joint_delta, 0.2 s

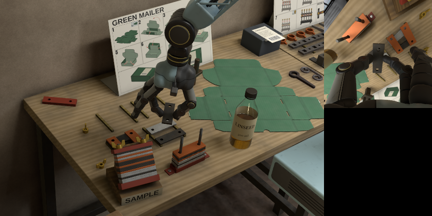R joints -23 22 12 122 -7 35 -8, 514 300 129, 3 3 -100, 67 74 4, 23, tips 0 -24 175, 30 95 176, 0 22 177, -30 96 176. Torso joints 511. Base. Camera -395 1070 1030, 62 -51 -60, -58 -81 8

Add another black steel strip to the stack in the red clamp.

R446458466539521503661485t500527488i500500500m500461479r500498501 B500500500
